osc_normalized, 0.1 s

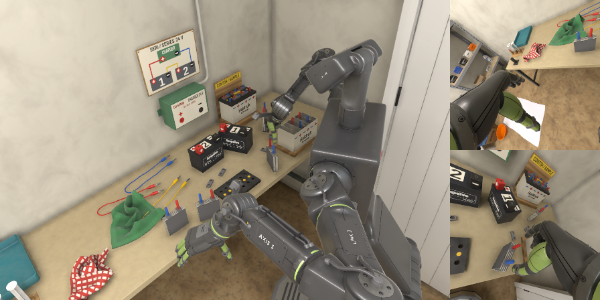R 351 -316 179, -1 -1 -100, 59 -81 0, 49, tips 15 2 124, 15 90 126, 6 44 74, -10 40 66, -21 39 59. L 298 400 305, -1 1 -100, -96 -29 1, 96, tips 15 12 123, 21 -106 124, 4 -106 125, -13 -107 122, -28 -104 102. Base. Camera -21 816 1040, 37 -70 -61, -91 -40 -10

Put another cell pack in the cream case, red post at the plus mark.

[0.000, 0.000, 0.000, 0.000, 0.000, 0.000, -0.04, 0.000, 0.000, 0.000, 0.000, 0.000, 0.000, 0.000, 0.000, 0.000, 0.000, 0.000, 0.000, 0.000, 0.000, 0.000, 0.000, 0.000, 0.000, 0.000, 0.000, 0.000, -1.00, 0.000, 0.000, 0.000, 0.000, 0.000, 0.000, 0.000, 0.000, 0.000, 0.000, 0.000, 0.000, 0.000, 0.000, 0.000, 0.000, 0.000, 0.000]
